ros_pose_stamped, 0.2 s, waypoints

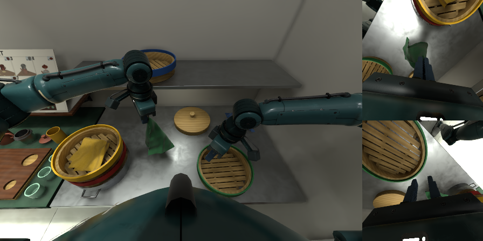R 355 -108 181, 1 26 -97, -77 62 16, 27. L 454 135 263, 12 15 -98, 86 48 18, 3. Base. Head 0 46. Camera 110 0 610, 70 0 -72, 0 -100 0
right_pose: {position: {x: 0.3551, y: -0.1080, z: 0.1813}, orientation: {x: -0.423, y: 0.897, z: 0.117, w: 0.060}}
right_gripper: {position: 0.0268}
left_pose: {position: {x: 0.4536, y: 0.1355, z: 0.2631}, orientation: {x: 0.499, y: 0.861, z: 0.094, w: 0.016}}
left_gripper: {position: 0.0028}
base: {forward: 0.0000, left: 0.0000, turn_left: 0.000}
head: {pan: -0.001, tilt: 0.800}

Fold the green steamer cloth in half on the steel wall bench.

right_pose: {position: {x: 0.3552, y: -0.1081, z: 0.1816}, orientation: {x: -0.423, y: 0.897, z: 0.117, w: 0.060}}
left_pose: {position: {x: 0.4446, y: 0.1311, z: 0.3090}, orientation: {x: 0.383, y: 0.922, z: 0.059, w: 0.009}}
left_gripper: {position: 0.0041}
base: {forward: 0.0004, left: 0.0000, turn_left: 0.000}
head: {pan: 0.002, tilt: 0.798}
